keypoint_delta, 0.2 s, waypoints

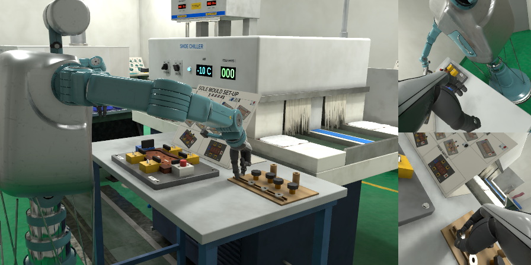R 137 410 1180, 0 100 0, 60 0 80, 9, tips 15 30 124, 15 64 126, 7 44 69. L -431 289 1634, 0 100 0, -40 0 92, 64, tips 15 -7 124, 21 -87 126, 4 -86 125. Base. Camera 442, 0 23 97, 100 -1 0

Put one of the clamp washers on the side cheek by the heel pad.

R496465505505501507495501494t500508498i501492498m500500498 L500500500498499504502499495t500500500i500500500m500500500 B500500500
